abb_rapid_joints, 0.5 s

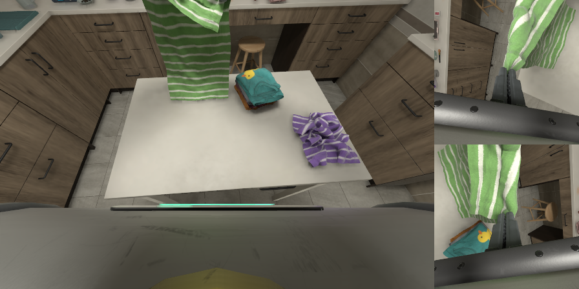R joints 107 15 -95 66 -93 64 -42, 639 -19 1180, 55 23 -80, 82 4 57, 2. L joints 109 37 -86 74 -92 75 -53, 628 197 1241, 57 -18 -81, -82 -4 -57, 2. Torso joints 478. Base. Head 0 62. Camera 105 0 1332, 47 0 -88, 0 -100 0
T_ROB_R: MoveAbsJ [106.6,14.7,-94.9,66.0,-93.3,64.0,-42.1], vmax, fine, tool0;
T_ROB_R: g_MoveTo 1.7;
T_ROB_L: MoveAbsJ [108.7,37.5,-85.7,73.7,-92.4,74.8,-52.7], vmax, fine, tool0;
T_ROB_L: g_MoveTo 2.2;
Set_torso [478.0];
Set_base [0.0,0.0,0.0];
Set_head [-0.1,62.0];

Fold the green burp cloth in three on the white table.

T_ROB_R: MoveAbsJ [106.7,14.9,-95.0,66.6,-93.7,63.8,-41.6], vmax, fine, tool0;
T_ROB_R: g_MoveTo 0.0;
T_ROB_L: MoveAbsJ [108.7,37.8,-85.7,74.4,-92.8,74.4,-52.3], vmax, fine, tool0;
T_ROB_L: g_MoveTo 0.0;
